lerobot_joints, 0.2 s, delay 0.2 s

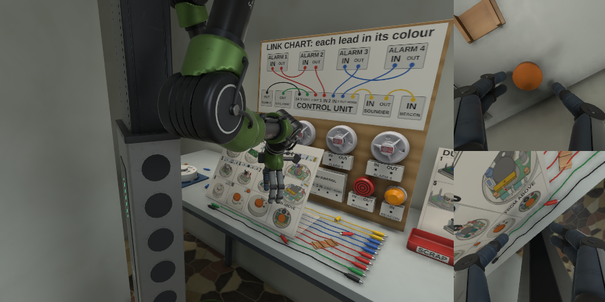R joints -28 -35 118 32 -55 127, 238 -80 135, -1 1 -100, -35 -94 -1, 67, tips 0 -43 145, 12 42 146, -12 41 146. L joints 24 17 55 -37 -49 -116, 526 471 52, -1 -2 -100, 35 94 -2, 72, tips 0 45 146, 12 -44 147, -12 -44 147. Torso joints 823. Base. Camera -221 -655 474, 45 85 -27, 89 -46 1
{"right_j1.pos": -28.4, "right_j2.pos": -34.8, "right_j3.pos": 118.1, "right_j4.pos": 31.7, "right_j5.pos": -55.3, "right_j6.pos": 127.0, "right_grip.pos": 53, "right_thumb_x.pos": 0.0, "right_thumb_y.pos": -42.9, "right_thumb_z.pos": 145.2, "right_index_x.pos": 11.5, "right_index_y.pos": 41.6, "right_index_z.pos": 146.4, "right_middle_x.pos": -11.5, "right_middle_y.pos": 41.3, "right_middle_z.pos": 146.3, "left_j1.pos": 24.0, "left_j2.pos": 17.4, "left_j3.pos": 54.5, "left_j4.pos": -36.6, "left_j5.pos": -48.9, "left_j6.pos": -115.5, "left_grip.pos": 57, "left_thumb_x.pos": 0.0, "left_thumb_y.pos": 45.3, "left_thumb_z.pos": 145.6, "left_index_x.pos": 11.5, "left_index_y.pos": -44.1, "left_index_z.pos": 146.7, "left_middle_x.pos": -11.5, "left_middle_y.pos": -44.2, "left_middle_z.pos": 146.7, "t1.pos": 823.1, "forward.pos": 0.0, "left.pos": 0.0, "turn_left.pos": 0.0}

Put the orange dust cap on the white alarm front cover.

{"right_j1.pos": -28.4, "right_j2.pos": -34.8, "right_j3.pos": 118.0, "right_j4.pos": 31.8, "right_j5.pos": -55.3, "right_j6.pos": 127.0, "right_grip.pos": 54, "right_thumb_x.pos": 0.0, "right_thumb_y.pos": -43.5, "right_thumb_z.pos": 145.2, "right_index_x.pos": 11.5, "right_index_y.pos": 41.2, "right_index_z.pos": 146.4, "right_middle_x.pos": -11.5, "right_middle_y.pos": 41.7, "right_middle_z.pos": 146.3, "left_j1.pos": 23.6, "left_j2.pos": 19.2, "left_j3.pos": 48.4, "left_j4.pos": -39.2, "left_j5.pos": -45.6, "left_j6.pos": -111.4, "left_grip.pos": 49, "left_thumb_x.pos": 0.0, "left_thumb_y.pos": 42.2, "left_thumb_z.pos": 145.6, "left_index_x.pos": 11.5, "left_index_y.pos": -41.0, "left_index_z.pos": 146.7, "left_middle_x.pos": -11.5, "left_middle_y.pos": -41.1, "left_middle_z.pos": 146.7, "t1.pos": 823.1, "forward.pos": 0.0, "left.pos": 0.2, "turn_left.pos": 0.0}
